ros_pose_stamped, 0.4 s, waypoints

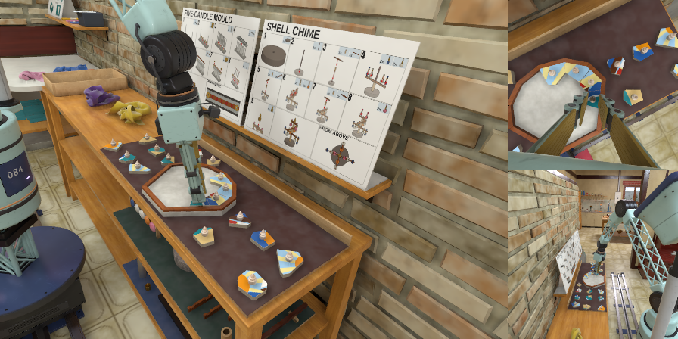R 804 -187 71, 16 3 -99, 16 -99 -1, 28. Base. Camera 975 -872 522, -4 88 -48, 99 8 7
pose: {position: {x: 0.8042, y: -0.1872, z: 0.0705}, orientation: {x: -0.994, y: -0.080, z: -0.079, w: 0.010}}
gripper: {position: 0.0275}
base: {forward: 0.0000, left: 0.0000, turn_left: 0.000}

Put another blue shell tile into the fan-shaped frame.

pose: {position: {x: 0.8445, y: -0.2156, z: 0.1065}, orientation: {x: -0.985, y: -0.157, z: -0.069, w: 0.013}}
gripper: {position: 0.0281}
base: {forward: -0.0001, left: 0.0001, turn_left: 0.000}
